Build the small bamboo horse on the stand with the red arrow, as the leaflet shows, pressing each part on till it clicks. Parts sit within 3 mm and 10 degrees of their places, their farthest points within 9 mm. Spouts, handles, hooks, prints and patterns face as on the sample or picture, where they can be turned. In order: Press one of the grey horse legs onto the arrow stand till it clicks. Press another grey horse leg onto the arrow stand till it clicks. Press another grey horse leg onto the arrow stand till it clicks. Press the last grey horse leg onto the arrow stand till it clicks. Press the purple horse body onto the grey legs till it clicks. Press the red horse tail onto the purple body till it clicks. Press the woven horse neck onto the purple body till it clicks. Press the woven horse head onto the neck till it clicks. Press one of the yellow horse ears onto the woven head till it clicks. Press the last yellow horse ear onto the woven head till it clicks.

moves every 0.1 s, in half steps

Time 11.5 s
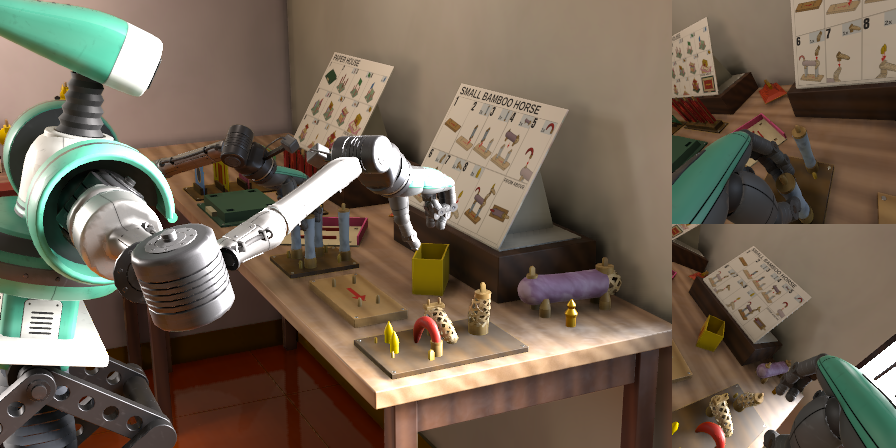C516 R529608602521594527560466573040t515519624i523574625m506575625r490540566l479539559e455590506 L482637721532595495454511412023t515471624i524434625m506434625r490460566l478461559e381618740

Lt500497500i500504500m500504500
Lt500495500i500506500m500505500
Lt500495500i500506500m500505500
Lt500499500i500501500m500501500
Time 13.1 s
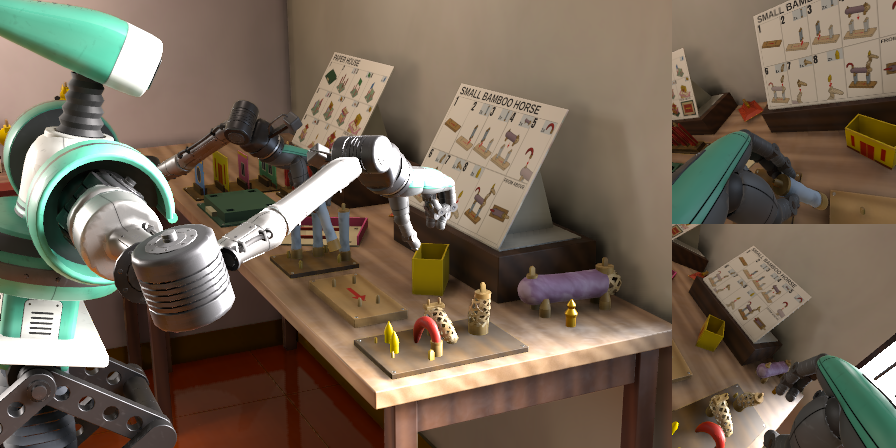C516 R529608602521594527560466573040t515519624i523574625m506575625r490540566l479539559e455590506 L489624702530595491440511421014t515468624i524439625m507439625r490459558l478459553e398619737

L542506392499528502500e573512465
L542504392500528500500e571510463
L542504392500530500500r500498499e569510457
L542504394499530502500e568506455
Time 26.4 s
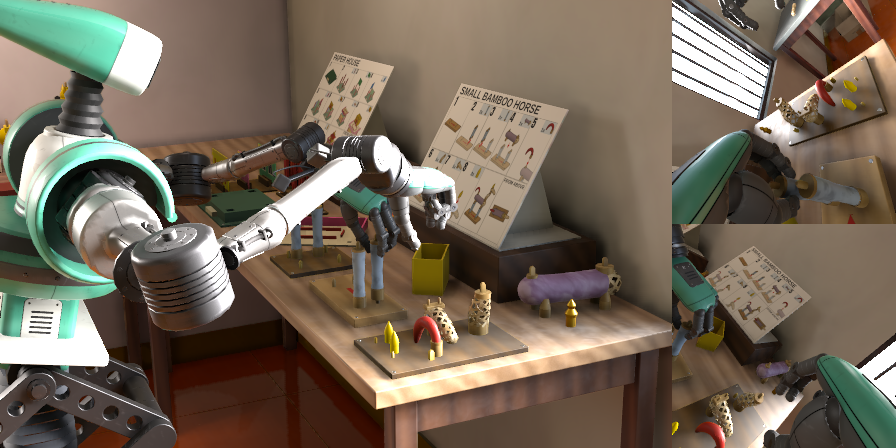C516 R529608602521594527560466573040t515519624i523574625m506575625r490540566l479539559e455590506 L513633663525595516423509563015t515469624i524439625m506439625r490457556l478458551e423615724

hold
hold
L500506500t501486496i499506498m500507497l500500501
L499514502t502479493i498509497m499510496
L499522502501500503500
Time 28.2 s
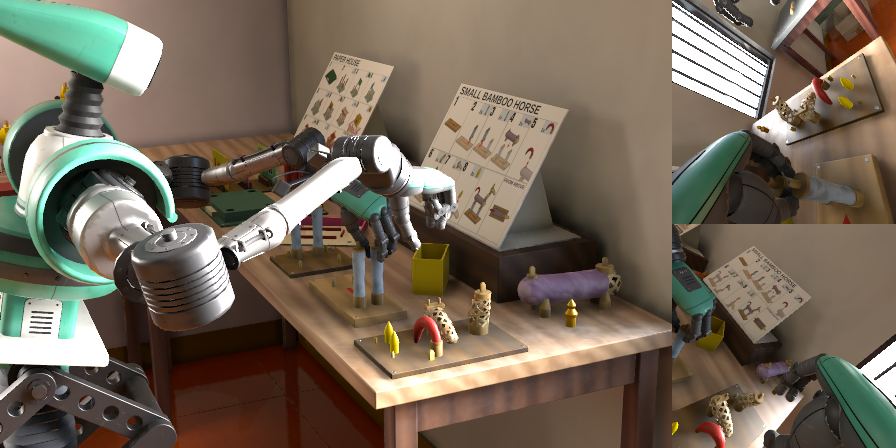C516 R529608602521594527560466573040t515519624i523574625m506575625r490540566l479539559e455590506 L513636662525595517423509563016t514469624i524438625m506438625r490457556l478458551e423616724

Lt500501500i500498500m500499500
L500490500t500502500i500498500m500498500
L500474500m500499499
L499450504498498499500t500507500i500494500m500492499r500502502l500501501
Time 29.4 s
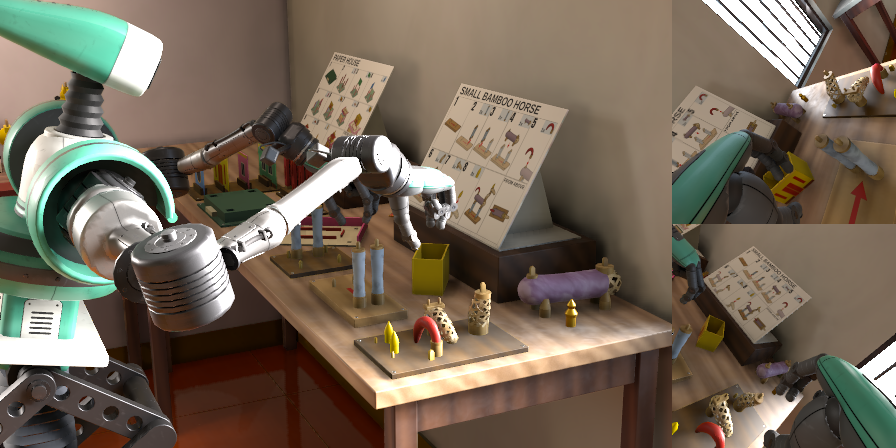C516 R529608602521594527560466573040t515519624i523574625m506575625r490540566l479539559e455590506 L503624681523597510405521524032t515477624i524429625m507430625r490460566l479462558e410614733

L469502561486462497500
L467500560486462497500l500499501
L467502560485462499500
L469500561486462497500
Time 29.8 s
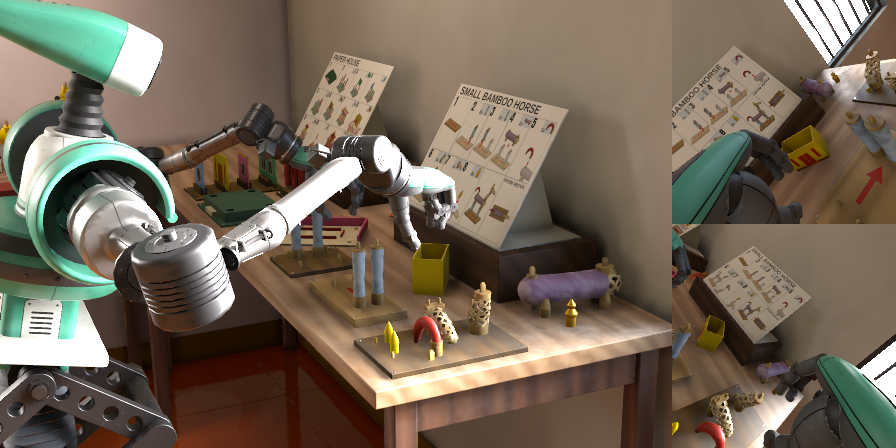C516 R529608602521594527560466573040t515519624i523574625m506575625r490540566l479539559e455590506 L497624693523597506403523496032t515477624i524429625m507430625r490460566l479461560e400614738

L469502561484462496500
L469502561484462496500
L467502560486462497500e449484515
L469500561486462497500
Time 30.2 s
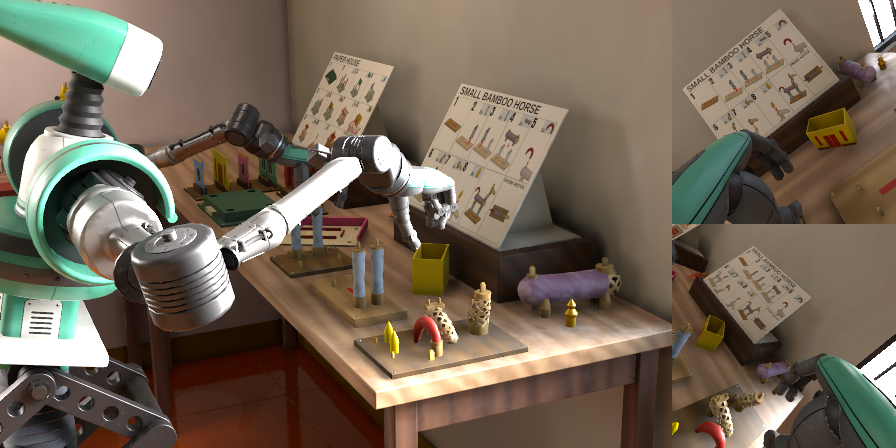C516 R529608602521594527560466573040t515519624i523574625m506575625r490540566l479539559e455590506 L491625705525597503408525469032t515477624i524429625m507430625r490460566l479461560e389613741

L469500561486464497500
L469502561484464498500
L467502560484462496500
L467502560484462496500
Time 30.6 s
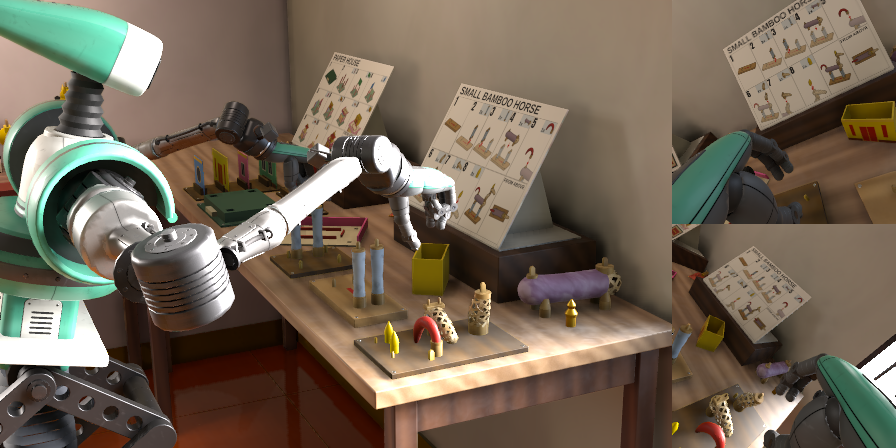C516 R529608602521594527560466573040t515519624i523574625m506575625r490540566l479539559e455590506 L485625717528596498420522444032t515477624i524429625m507430625r490460566l479461560e380609743

L467500560486462497500
L467500560485462499500
L467502560486462497500
L467502560484462496500
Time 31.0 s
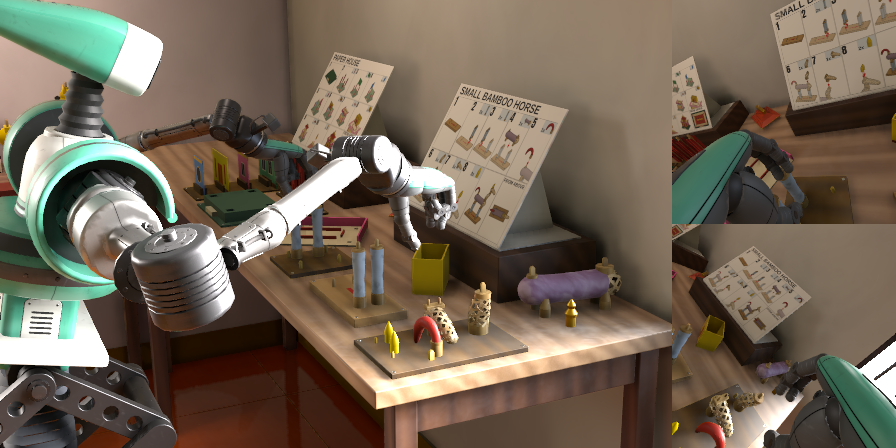C516 R529608602521594527560466573040t515519624i523574625m506575625r490540566l479539559e455590506 L478625730530595496438517423032t515477624i524429625m507430625r490460566l479461560e371605744

L470502557486464497500
L478508543490474498500
L487514525494486500500
L495512509498494499500
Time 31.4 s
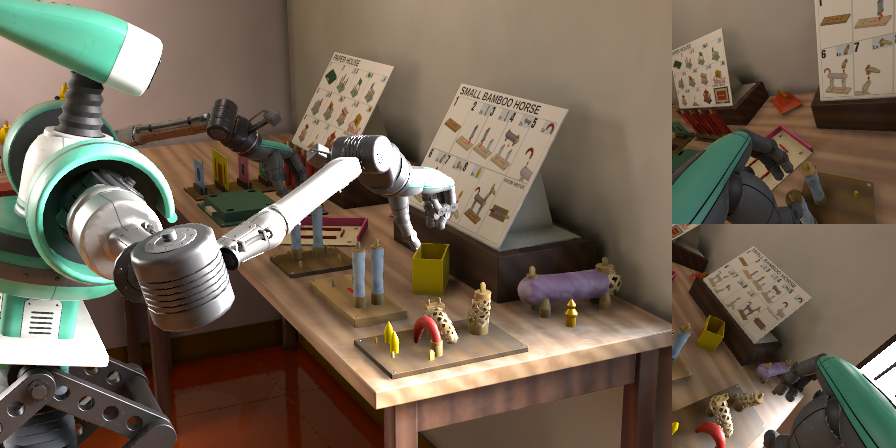C516 R529608602521594527560466573040t515519624i523574625m506575625r490540566l479539559e455590506 L474627737532594494451512413032t515477624i524429625m507430625r490460566l479461560e366600744

hold
hold
hold
L500506500499500502500
L498518499
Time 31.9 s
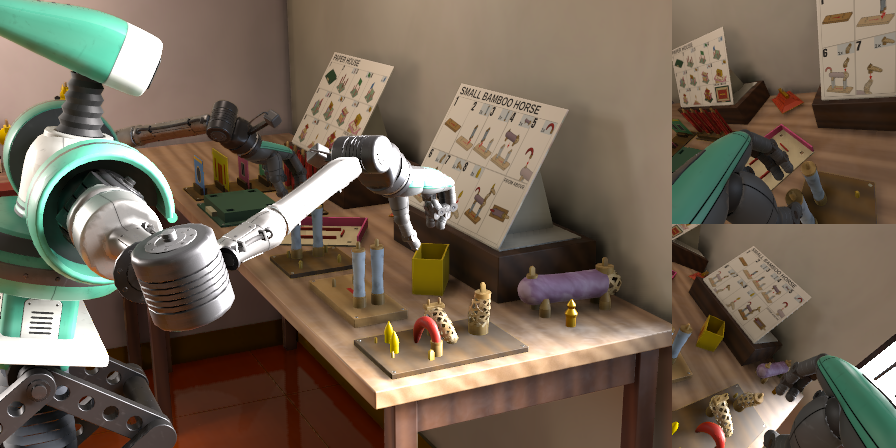C516 R529608602521594527560466573040t515519624i523574625m506575625r490540566l479539559e455590506 L474628737532594495452512413032t515477624i524429625m507430625r490460566l479461560e366601744

L498534499
L498542499t500497500i500502500m500503500
L498540499t500495500i500504500m500505500
L500528500
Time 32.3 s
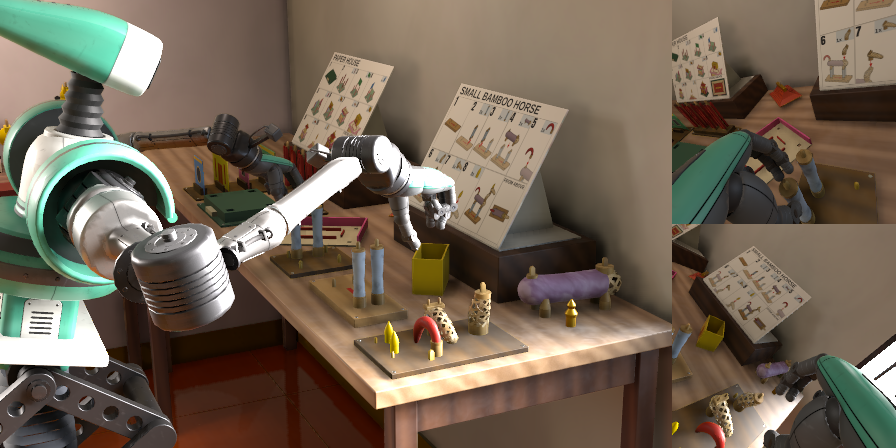C516 R529608602521594527560466573040t515519624i523574625m506575625r490540566l479539559e455590506 L474635737532595495452511413028t515474624i524431625m507432625r490460566l479461560e365601743

L500514500t501500500i500499500m499500500
Lt501496499i500501500m500502499r500500499l500500499
Lt500499500m500501500r500500499l501500500
Lt500499500i500501500
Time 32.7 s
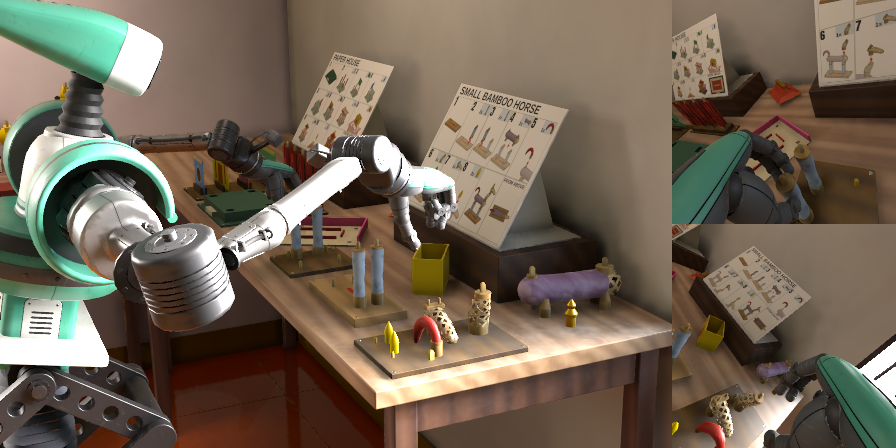C516 R529608602521594527560466573040t515519624i523574625m506575625r490540566l479539559e455590506 L474637737532595495452511413022t516471624i524433625m506435625r490460566l479461559e365601743

Lt500495499i499502500m500503500r500500498l500500499
Lt500497500i500504500m500504500r500500501l499500500
Lm500504500r500500501
Lt499503501i500504500m500499500l500500501
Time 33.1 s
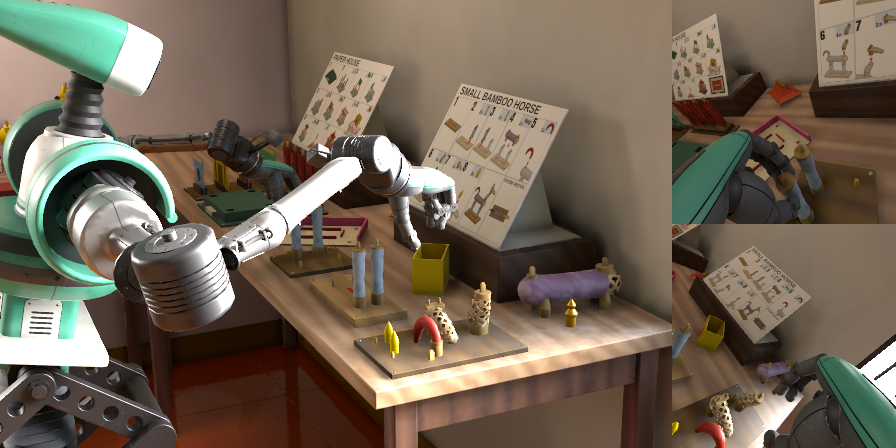C516 R529608602521594527560466573040t515519624i523574625m506575625r490540566l479539559e455590506 L474637737532595495452511413018t515469624i524436625m507437625r490460566l478461559e365601743

Li500504500
Li500504500
Lt500496499i500499500m500502500
Lt501490498i499500499m500505499r500500498l501500498
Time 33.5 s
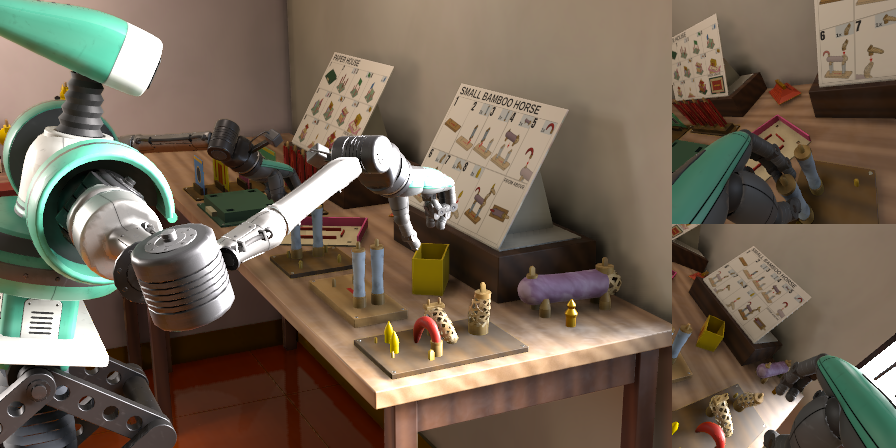C516 R529608602521594527560466573040t515519624i523574625m506575625r490540566l479539559e455590506 L474637737532595495452511413019t515471625i524439625m507436625r490460566l478461560e365601743

Lt501493498m500503499r500500497
L500498500i499503499m500502499r500500497l501500497
L500488500t500495499i500504499m500503499r500500497
L500474500t500494499r500500497l500500498
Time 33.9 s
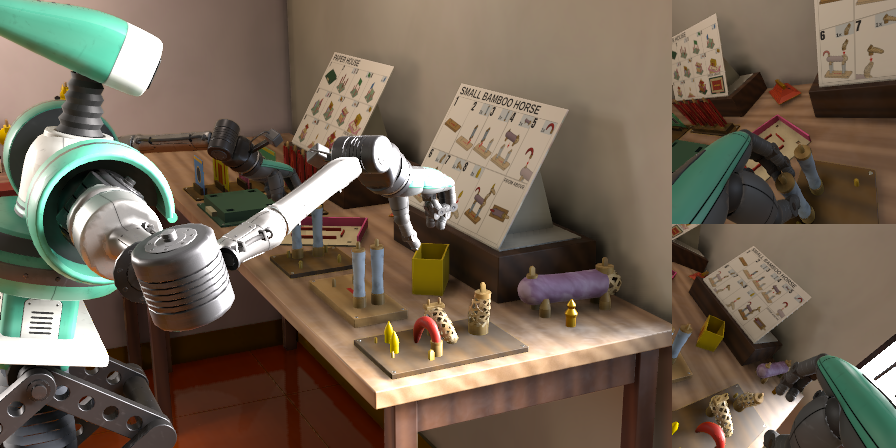C516 R529608602521594527560466573040t515519624i523574625m506575625r490540566l479539559e455590506 L474636737532595495452511413016t516469624i523437625m507438625r490460563l479461557e365601743

L501448496r500500497l500500498
L505432487500502500500t500492498i499504499m499504499r500500497l500500498e520498503
L517442455500508500500r500500497l501499498
L530466419499514502500l501499498
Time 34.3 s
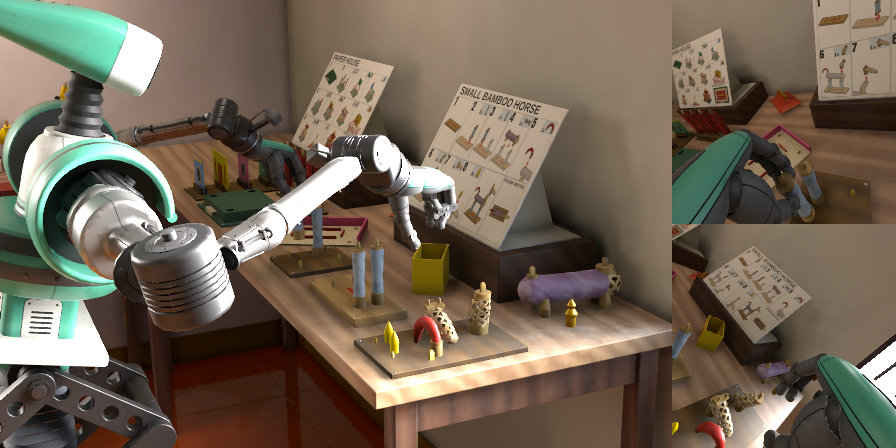C516 R529607602521594527560466573040t515519624i523574625m506575625r490540566l479539559e455590506 L475625734532595494450512414015t515469624i523438625m506439625r490460559l479460554e369602744

L540490398501518503500t500491498i500505499r500499498l500499498
L544500393501520503500
L543506390501520503500m500504498l500499499
L541506389499520502500t500490497m500505498r499499499l500499499e593534475
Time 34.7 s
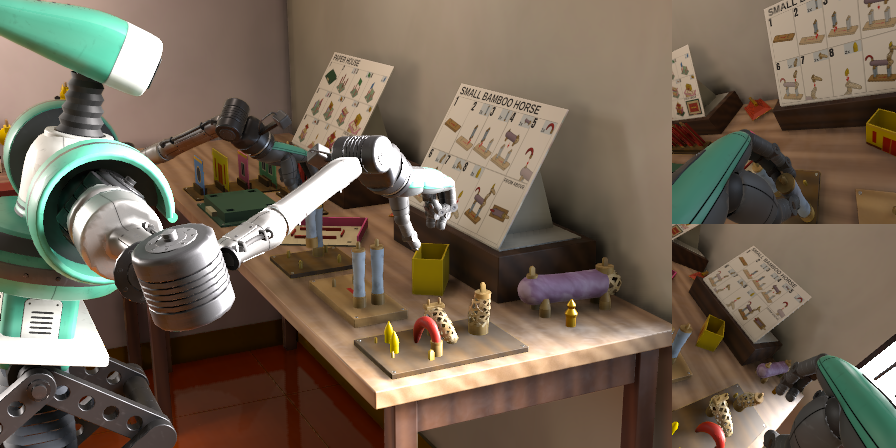C516 R529608602521594527560466573040t515519624i523574625m506575625r490540566l479539559e455590506 L483625713529595491439511421015t515468624i524438625m506439625r491459557l479459552e387613741

L541506389499520502500e592526470
L542506394499518502500t500489497i499505499r499499499e587522466
L537508407500516500500r500498499
L530510426500514500500
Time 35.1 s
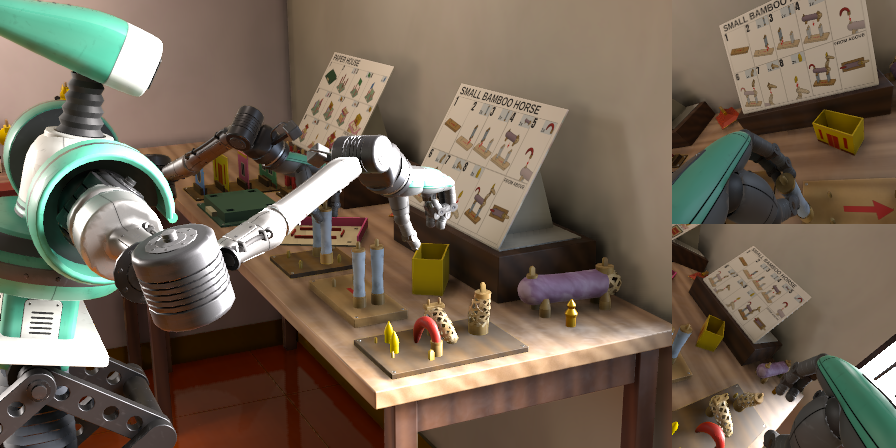C516 R529608602521594527560466573040t515519624i523574625m506575625r490540566l479539559e455590506 L491626692527596487430510429015t515468624i524439625m506439625r490458556l478458551e404618734

L516516457
L505520481
L500516496
hold
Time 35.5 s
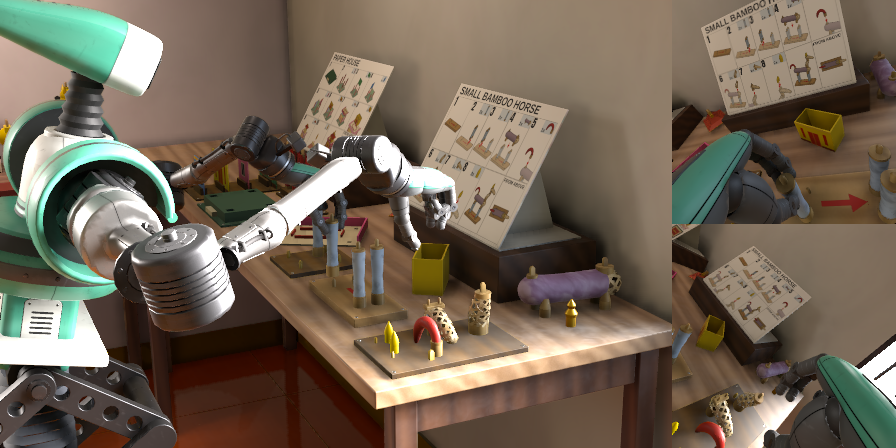C516 R529608602521594527560466573040t515519624i523574625m506575625r490540566l479539559e455590506 L493629685526596486427510432015t515468624i524439625m506439625r490457556l478458551e408620731

L499500502
hold
L500500500
L500500500
L500500500496500499500
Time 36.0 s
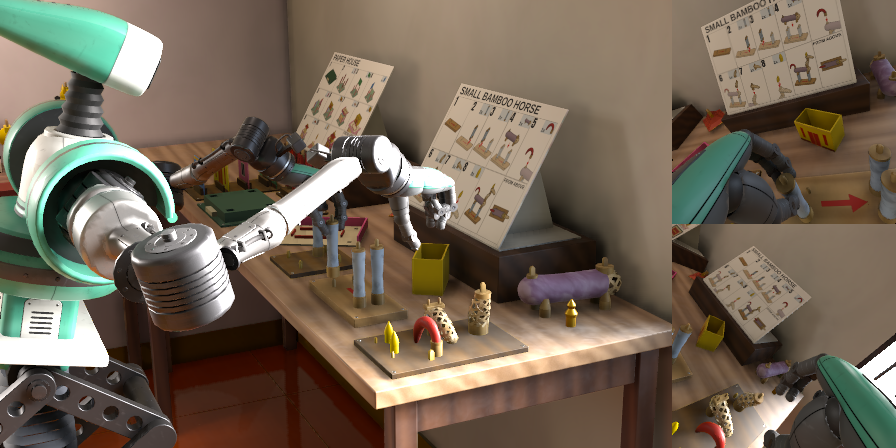C516 R529608602521594527560466573040t515519624i523574625m506575625r490540566l479539559e455590506 L493630686526596486427510432015t515468624i524439625m506439625r490457556l478458551e408620732

L499500502
L499500502496500499500
L499502502
L500506500
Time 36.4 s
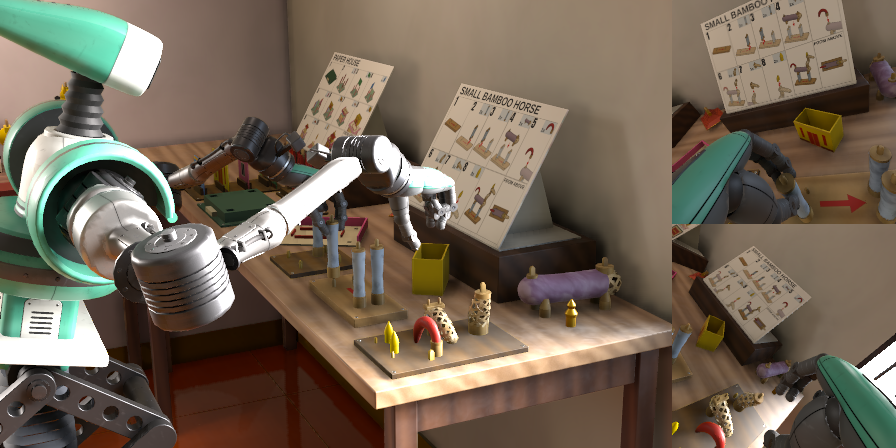C516 R529608602521594527560466573040t515519624i523574625m506575625r490540566l479539559e455590506 L493630686527595484427509432015t515468624i524439625m506439625r490457556l478458551e406621732

L500508500
L500512500
L500512500
L498512499t501489497i499506498
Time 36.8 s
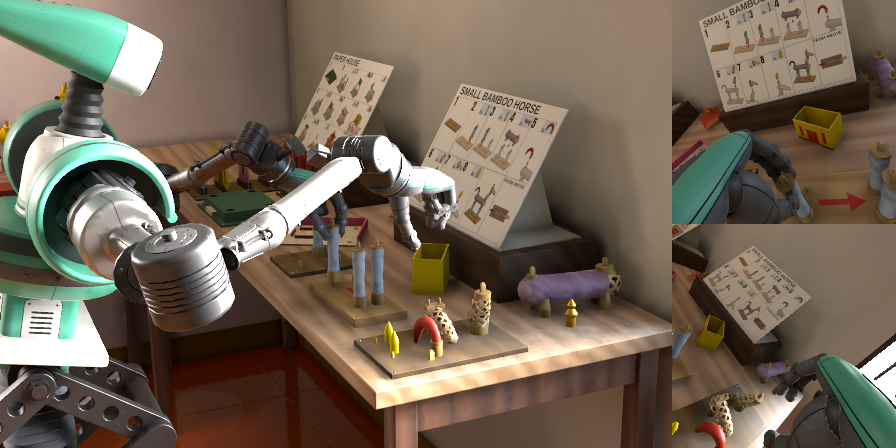C516 R529608602521594527560466573040t515519624i523574625m506575625r490540566l479539559e455590506 L494632686527595484427509432015t515468624i524439625m506439625r490457556l478458551e406622732

L498508499
hold
hold
hold
L500504500t502482494i498509497m500508497
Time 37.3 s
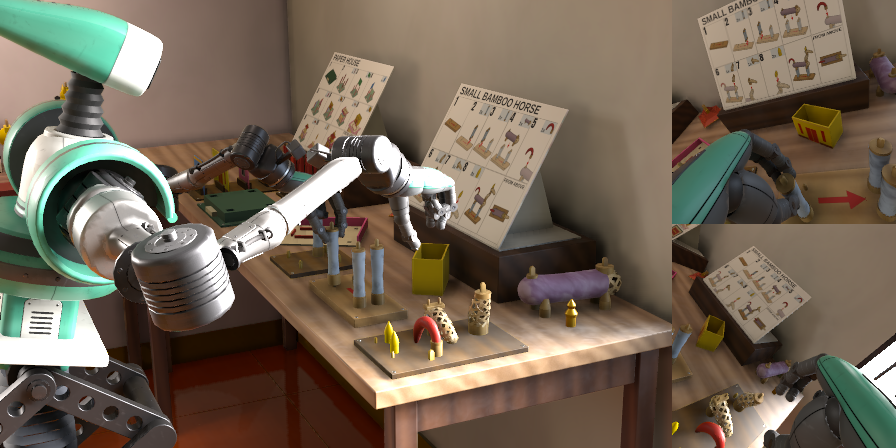C516 R529608602521594527560466573040t515519624i523574625m506575625r490540566l479539559e455590506 L493633686527595484427509432014t515468624i524439625m506439625r490457556l478458551e405622732

L499512502t503474490i497513495m500512495
L499518502501500503500t503474489
L500520500t503473489i498514495m499512495
L500522500
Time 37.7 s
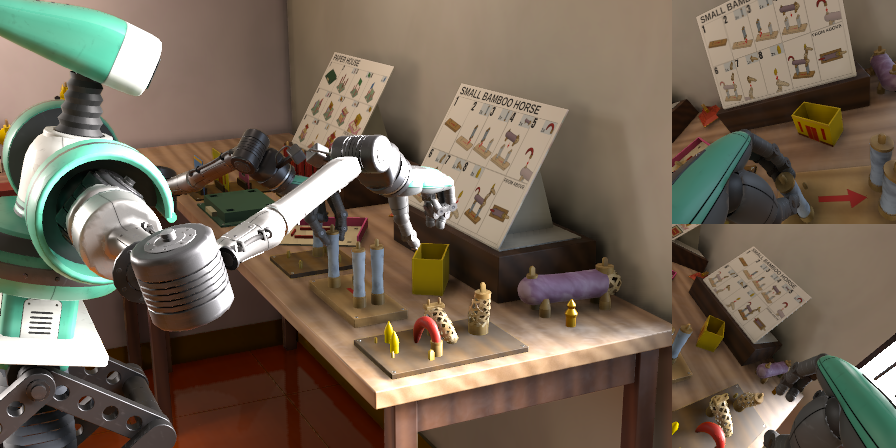C516 R529607602521594527560466573040t515519624i523574625m506575625r490540566l479539559e455590506 L493635686527595485427510432013t516467624i524439625m506439625r490457556l478458551e405623732

L500526500499500504500t502474490
L499526502
hold
hold
L502516501
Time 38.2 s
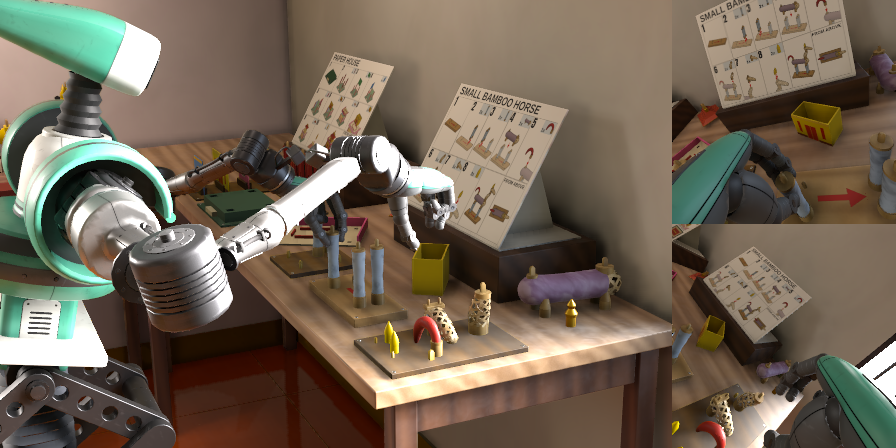C516 R529608602521594527560466573040t515519624i523574625m506575625r490540566l479539559e455590506 L493635686527595484427509432012t516467624i524439625m505440624r490457556l478458551e404623732

L500510500501500503500
L500502500500500500500
L500498500t501480493i498510497m500509496
L500498500500500500500t500493498i499503499m500503499
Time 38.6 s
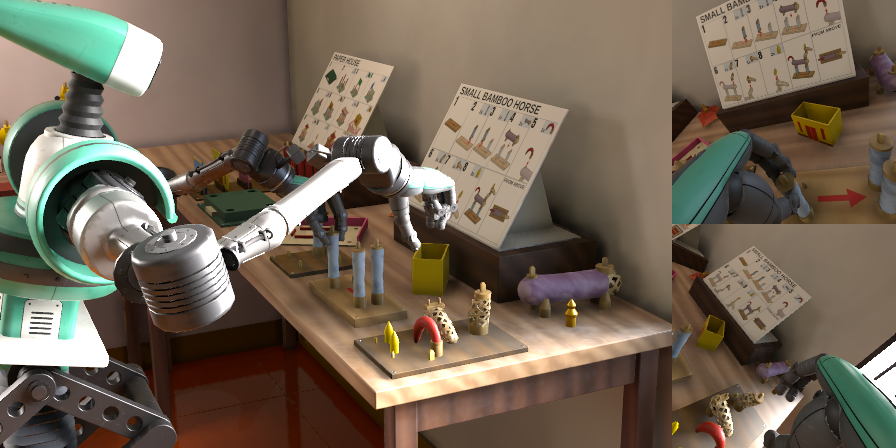C516 R529608602521594527560466573040t515519624i523574625m506575625r490540566l479539559e455590506 L493635686527595484427509432013t516467624i524439625m505440625r490457556l478458551e404623732

Lt501500500i500499500m500499500
L500500500t500501500i500499500m500499500
L500498500t500501500i500498500m500498500
L500490500t500501500i500498500m500498500e500490504
L499476502m500498500
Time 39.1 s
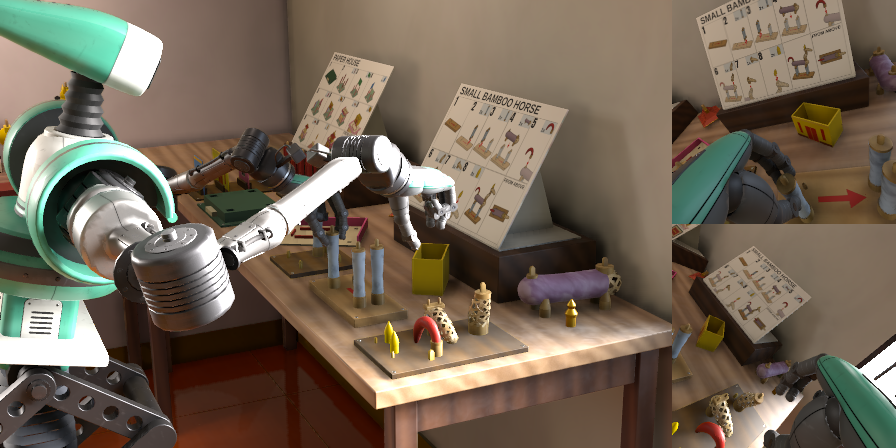C516 R529608602521594527560466573040t515519624i523574625m506575625r490540566l479539559e455590506 L493634686527595485427509432019t516470624i524436625m505437625r490457556l478458551e405622732

L499454504500502500500t500506500i500494500m500493500r500501502l500501502
L498440512504506501500t499507500i500494500r500502506l500501503
L496450533511514504500r500501505l501503504
L492472555519522505500t499502500m501498500l501501505
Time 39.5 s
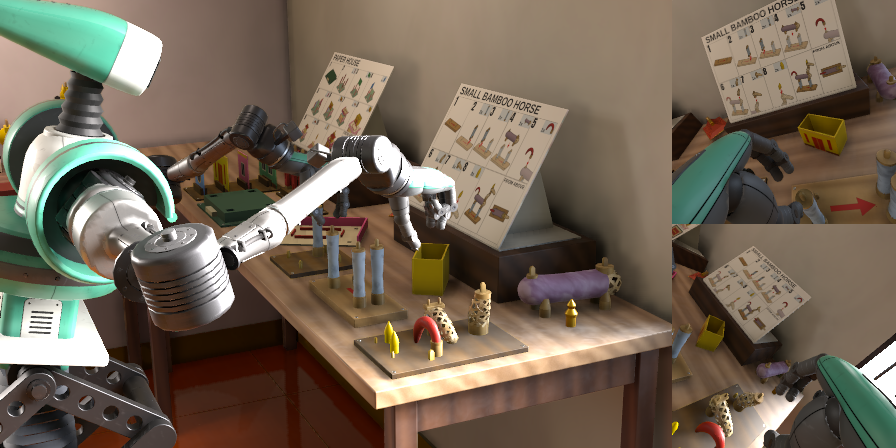C516 R529608602521594527560466573040t515519624i523574625m506575625r490540566l479539559e455590506 L493625690524596488423511437032t515477625i524430625m506430625r490459561l479461555e406618733

L489490569523528506500r500500502
L488498572523530506500r500500502l500500503
L490502573523530508500r500500502
L491502571524530509500r500500502l500500502
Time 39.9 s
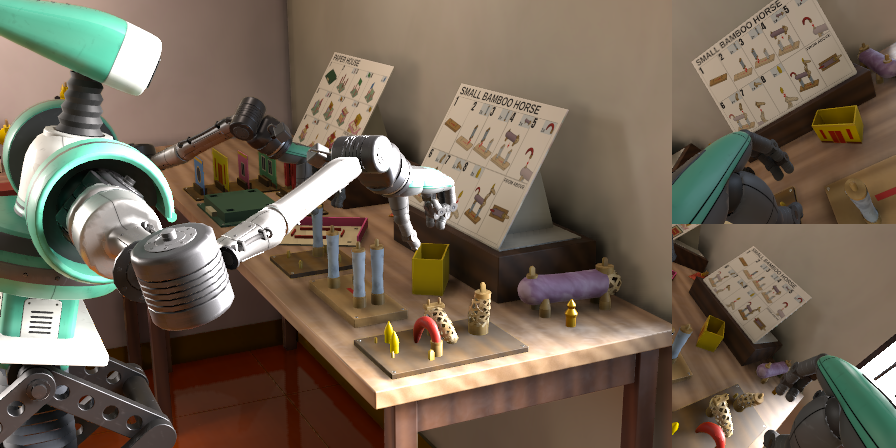C516 R529608602521594527560466573040t515519624i523574625m506575625r490540566l479539559e455590506 L491624705518598499411516457032t515477625i524430625m506430625r490459564l479461559e395613739

L491502571525530507500
L489502570523530506500r500501501
L489504570523530506500r500501501
L489504570525530507500r500501501e455470513
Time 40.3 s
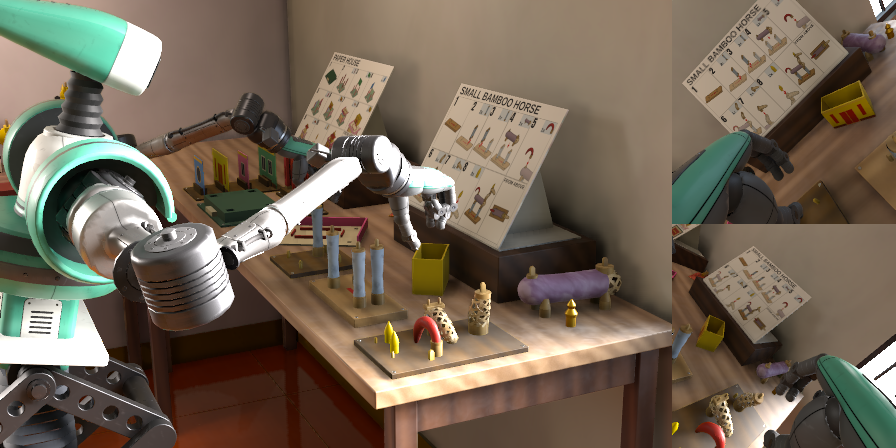C516 R529608602521594527560466573040t515519624i523574625m506575625r490540566l479539559e455590506 L489625719514598512404516479032t515477625i524430625m506430625r490459565l479461560e385608743

L489502570525530507500
L489502570523528506500r500500501
L489502569523528506500
L489504564523526506500
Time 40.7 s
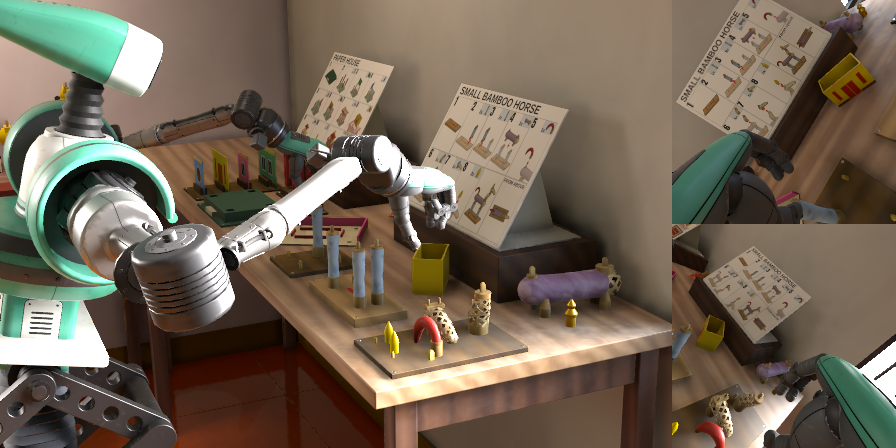C516 R529608602521594527560466573040t515519624i523574625m506575625r490540566l479539559e455590506 L487625734513596526401513501032t515477625i524430625m506430625r490460566l479461560e378603744

L492510546515520506500
L495514526508512503500
L499512508504504501500
hold
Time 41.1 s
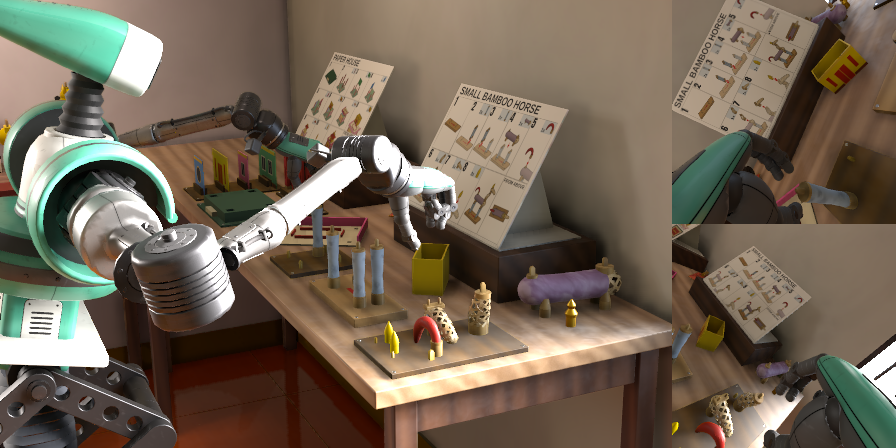C516 R529608602521594527560466573040t515519624i523574625m506575625r490540566l479539559e455590506 L486628739513594530401511509032t515477625i524430625m506430625r490460566l479461560e375602744

hold
hold
hold
L497508501
L497518501
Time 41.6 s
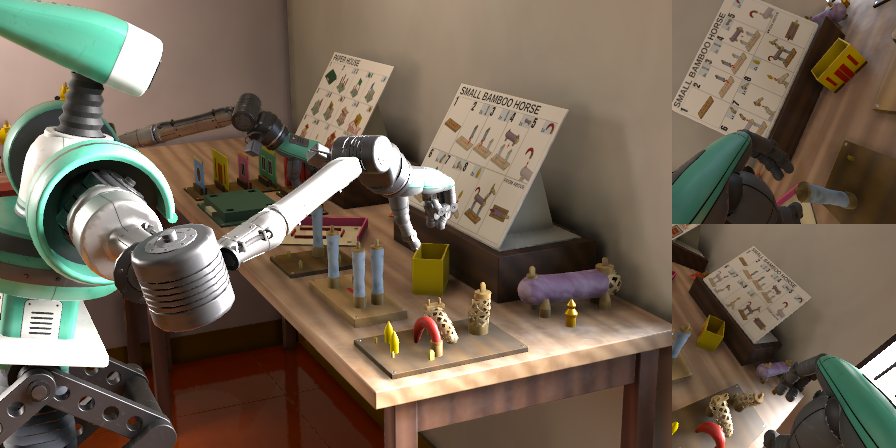C516 R529608602521594527560466573040t515519624i523574625m506575625r490540566l479539559e455590506 L486629739513594530401511509032t515477625i524430625m506430625r490460566l479461560e375602744

L498534499
L500544500498500499500t500496500i500503500m500502501
L500540500t500495500i500505500m500504501
L499528502t500498500i500502500m500502500
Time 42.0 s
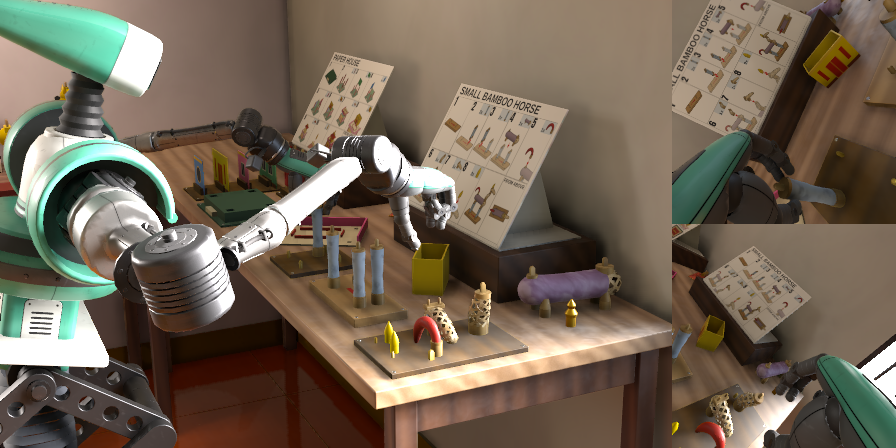C516 R529608602521594527560466573040t515519624i523574625m506575625r490540566l479539559e455590506 L486636739513595530401511509026t515473625i524433626m506432626r490460566l479461560e373603744

Lt500495499i499503499m500503499r500500499l500500499
Lt500499500i500501500r499500500
L500500500t500496499i500502499m500503499r500500499
Lt500499500i500501500m500501500r500500501l501500500
Lt500496500i500504500m500504500
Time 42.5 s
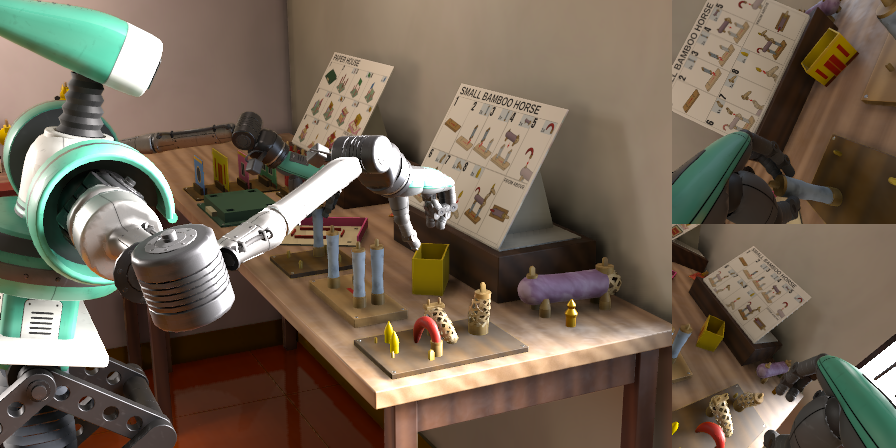C516 R529608602521594527560466573040t515519624i523574625m506575625r490540566l479539559e455590506 L486637739513595530401511509020t515470624i524435625m506435625r490460566l479461559e373603744

Li500503501
Lt500497500i500504500m500504500
Lt500499500i499500500m499500500
Lt500495498i499502499m500501499r500500499
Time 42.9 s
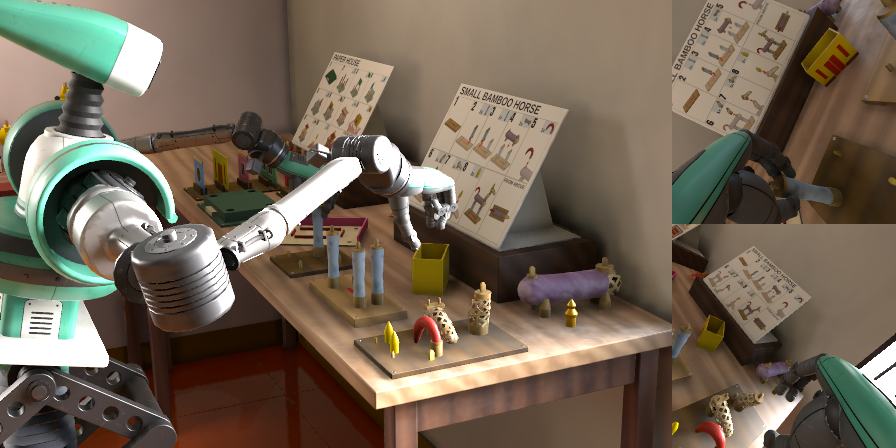C516 R529608602521594527560466573040t515519624i523574625m506575625r490540566l479539559e455590506 L486637739513595530401511509017t515469625i524437625m506437625r490460566l479461559e373603744

Lt501490497i499503498m500503498r500500497l500500497
Lt501489497i500505498m500505498
L498494499r500500497
L498482499r500500497l501500498
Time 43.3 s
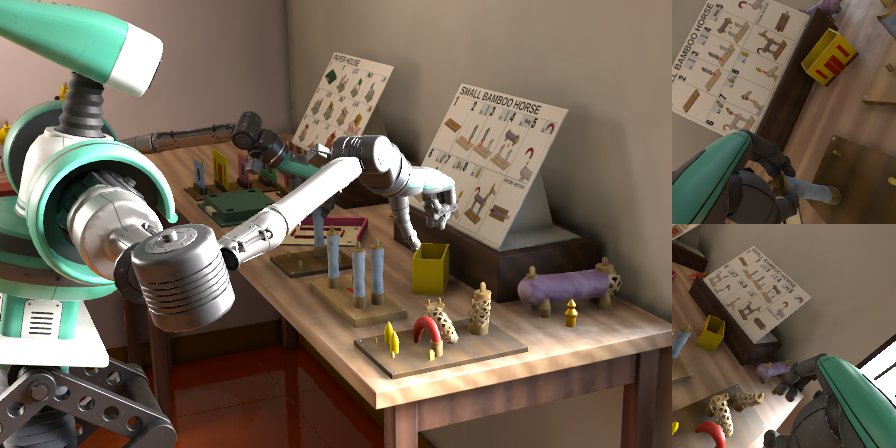C516 R529608602521594527560466573040t515519624i523574625m506575625r490540566l479539559e455590506 L485637739513595530401511509015t515467624i524438625m506438625r490460563l479461556e373603744

L501462498i499505499r500500497l501499498
L501440496r500500497l501499498
L509436476500508500500r500500497l500500498
L520450441500520500500
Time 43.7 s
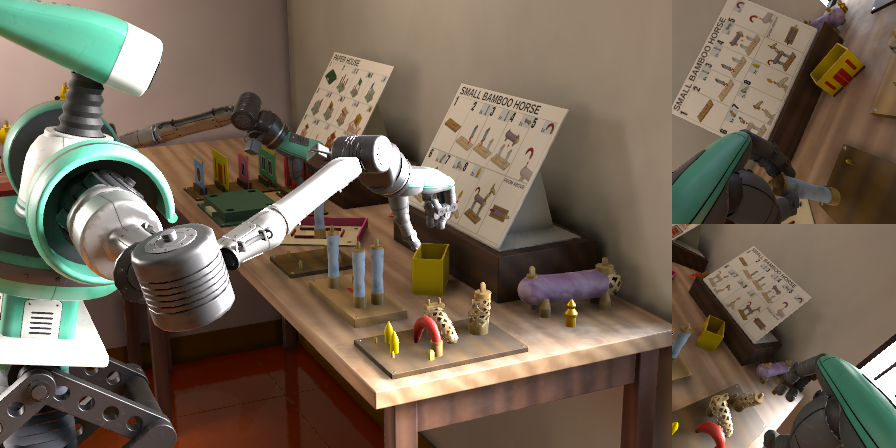C516 R529608602521594527560466573040t515519624i523574625m506575625r490540566l479539559e455590506 L487626736514595529401511512015t515467624i524438625m506438625r490460559l479460554e375602744

L532474409499530502500r500499497l500500498
L536492396499536502500e558518494
L538504392497536501500e559518490
L536506392497536501500r499499499l500499499
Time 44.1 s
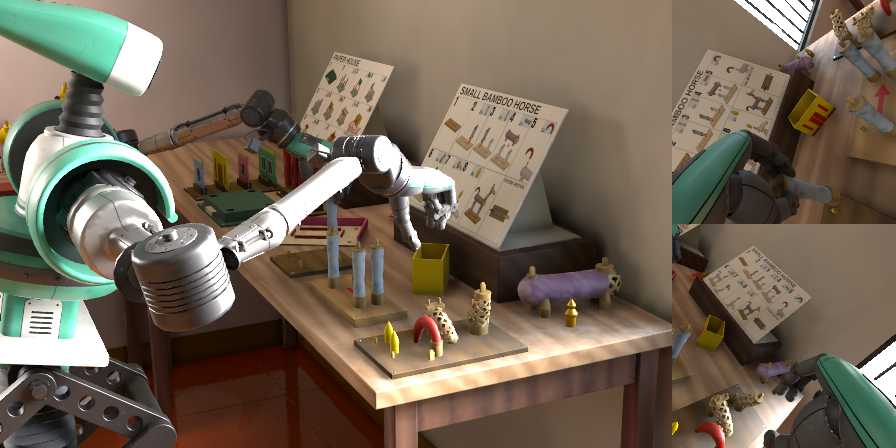C516 R529608602521594527560466573040t515519624i523574625m506575625r490540566l479539559e455590506 L494625715520595524407510535015t515467624i524438625m506438625r490459557l479460552e386606743

L536506392497536501500
L535506394497536501500
L534506404497532501500r500498499l500499499
L528508419497526501500
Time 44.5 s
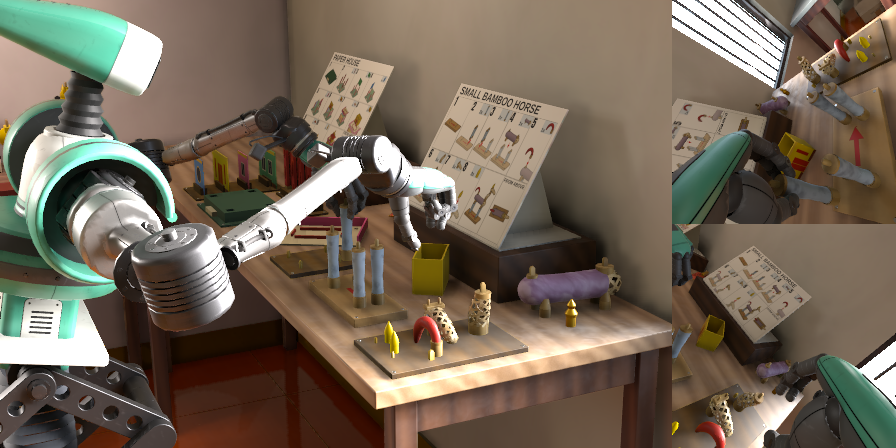C516 R529608602521594527560466573040t515519624i523574625m506575625r490540566l479539559e455590506 L501626695523596518417510555015t515467624i524438625m506438625r490458556l478458551e400610739

L519514443498518499500
L509520471500510500500
L503518492500504500500
L500510500
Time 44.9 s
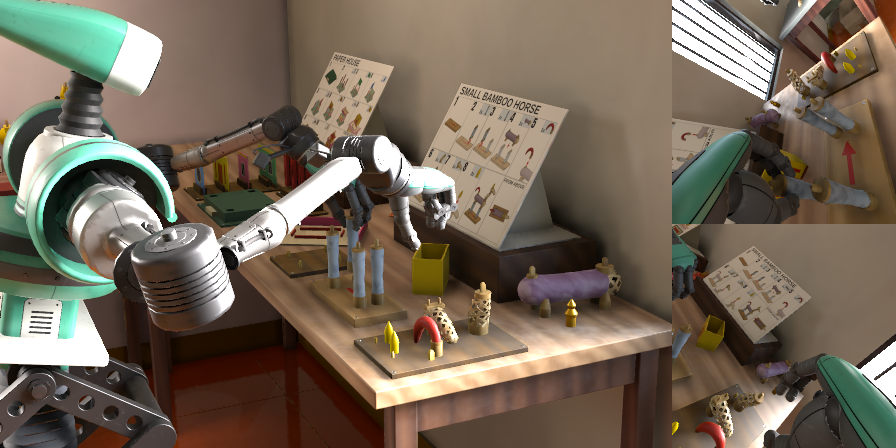C516 R529608602521594527560466573040t515519624i523574625m506575625r490540566l479539559e455590506 L503629689524596516421510561015t515467624i524438625m506438625r490457556l478458551e404613736

hold
hold
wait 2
L499502502
L500506500
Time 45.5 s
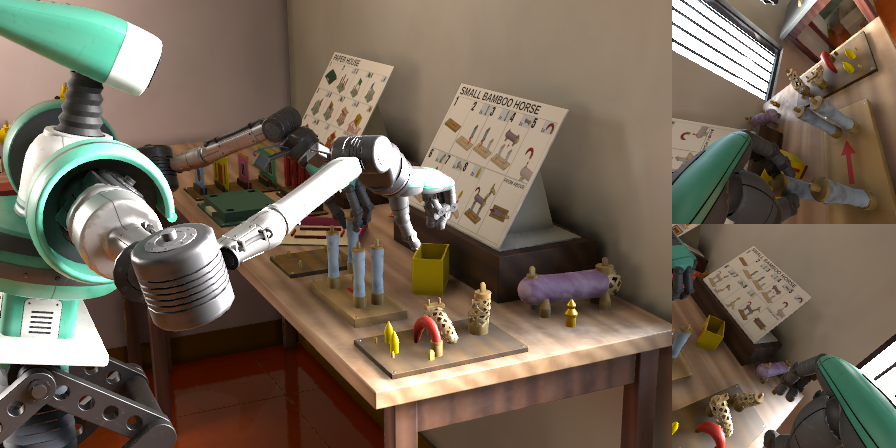C516 R529608602521594527560466573040t515519624i523574625m506575625r490540566l479539559e455590506 L503630689524596516421510561015t515467624i524438625m506438625r490457556l478458551e404613736

L500508500t500491498
L500512500
L500514500
L500514500
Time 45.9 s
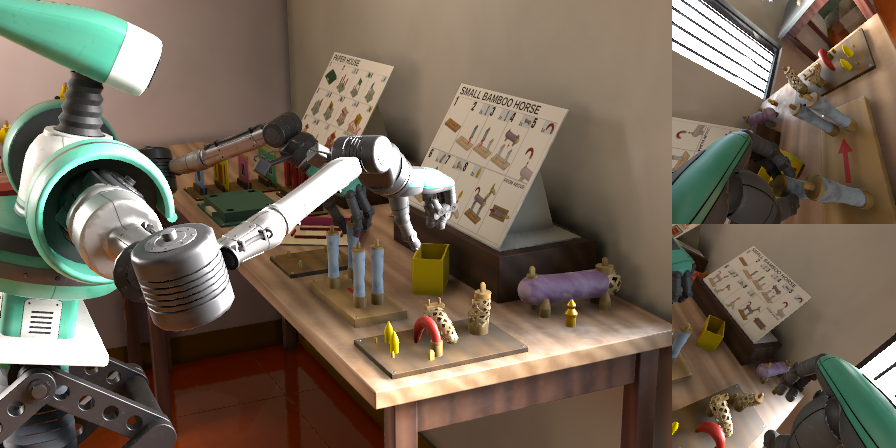C516 R529608602521594527560466573040t515519624i523574625m506575625r490540566l479539559e455590506 L503633689524596516421510561015t515467624i524438625m506438625r490457556l478458551e403614736

L500510500
hold
hold
hold
L500506500t500488496i499506498m500506498l500500501
